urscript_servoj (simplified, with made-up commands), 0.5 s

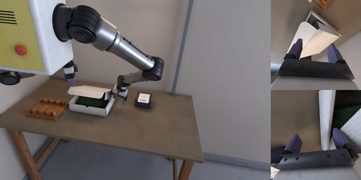R joints 38 47 -85 87 71 -45 34, 402 -253 78, -2 31 -95, -6 95 31, 94. L joints 21 16 -59 118 21 -108 -1, 339 21 245, 14 -4 -99, 91 40 11, 75. Torso joints 575. Base. Camera -574 -512 792, 84 11 -53, 16 -99 5
right: servoj([0.6643, 0.8232, -1.4749, 1.5134, 1.2327, -0.7860, 0.5996])
right: rq_move(1)
left: servoj([0.3632, 0.2796, -1.0276, 2.0578, 0.3746, -1.8778, -0.0109])
left: rq_move(51)
set_torso([0.575])
set_base([0.000, 0.000, 0.0000])

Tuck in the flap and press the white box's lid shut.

right: servoj([0.6650, 0.8182, -1.4763, 1.5103, 1.2301, -0.7880, 0.6000])
right: rq_move(0)
left: servoj([0.4623, 0.1499, -1.2493, 1.9588, 0.2810, -1.8701, -0.1631])
